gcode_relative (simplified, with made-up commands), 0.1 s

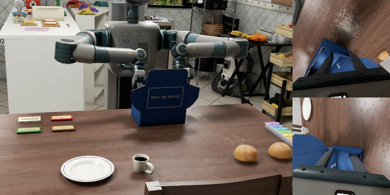R 591 -96 62, 59 -9 -80, -79 11 -60, 69. L 592 95 75, 45 -12 -88, 68 69 25, 66. Base. Camera 2174 -562 672, -90 28 -32, 28 96 5

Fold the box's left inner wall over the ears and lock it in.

T1 G91 G1 X0.0 Y0.0 Z0.0 A0.0 B0.0 C0.0 S65.4
T2 G91 G1 X-0.2 Y-0.9 Z-0.7 A4.6 B0.1 C-2.9 S66.0
